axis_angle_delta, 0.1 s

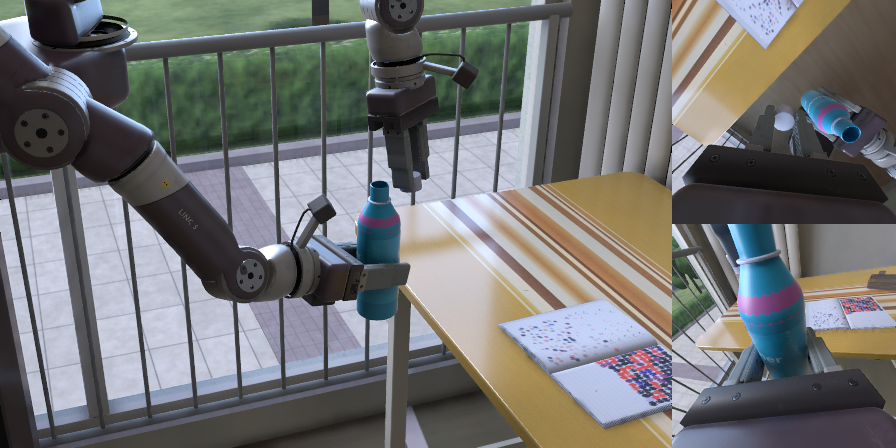R 412 364 129, 26 93 -25, 96 -27 0, 55. L 400 434 229, 16 2 -99, 9 -100 0, 28. Camera 1047 -470 720, -58 68 -45, 76 65 0

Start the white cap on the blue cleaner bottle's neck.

right position: 0.0 0.0 0.0; rotation: -0.17 -0.80 -0.58 0.1; gripper: 4.6
left position: -1.3 -3.2 3.8; rotation: 0.00 -0.70 -0.72 3.5; gripper: 0.1
